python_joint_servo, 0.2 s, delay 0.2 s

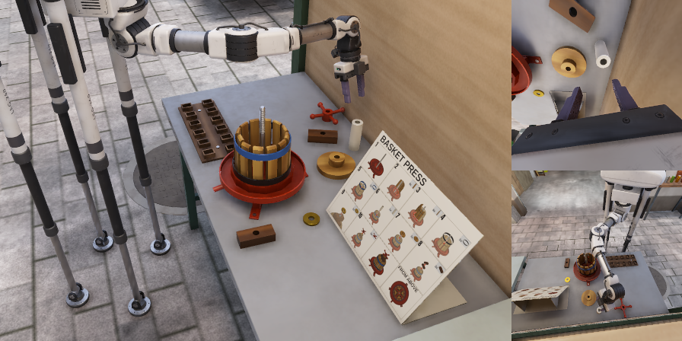R joints 19 96 -99 61 81 -85 -93, 930 73 956, 21 -23 -95, 70 72 -2, 56. Torso joints 684. Base. Camera 782 -1337 1798, -10 76 -64, 99 12 -1
arm.servo_j([0.339, 1.669, -1.726, 1.070, 1.418, -1.479, -1.629])
arm.gripper.move(0.056)
torso.move(0.684)
base.move(0.000, 0.000, 0.000)

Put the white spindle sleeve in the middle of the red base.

arm.servo_j([0.264, 1.553, -1.756, 0.942, 1.321, -1.354, -1.707])
